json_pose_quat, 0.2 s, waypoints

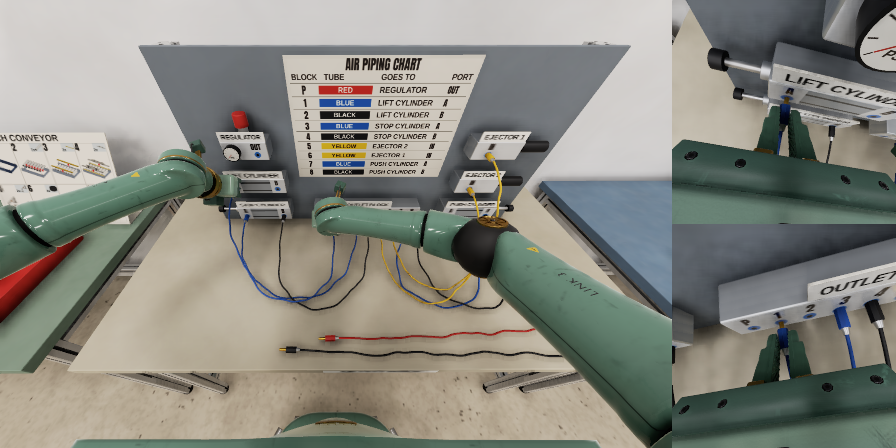R 631 9 876, 67 0 -74, 0 -100 0, 12. L 630 291 986, 66 1 -75, 0 -100 -1, 12. Base. Head 0 47. Camera 140 0 1386, 68 0 -73, 0 -100 0
{"right": {"position": [0.631, 0.009, 0.876], "rotation": [0.001, -0.934, -0.002, -0.358], "gripper": 0.012}, "left": {"position": [0.630, 0.291, 0.986], "rotation": [0.006, -0.936, 0.000, -0.353], "gripper": 0.012}, "base": [0.000, 0.000, 0.000], "head": [0.001, 0.822]}

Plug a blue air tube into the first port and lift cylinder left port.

{"right": {"position": [0.647, 0.009, 0.876], "rotation": [-0.001, -0.932, 0.004, -0.362], "gripper": 0.000}, "left": {"position": [0.646, 0.291, 0.985], "rotation": [0.007, -0.935, -0.004, -0.354], "gripper": 0.000}}
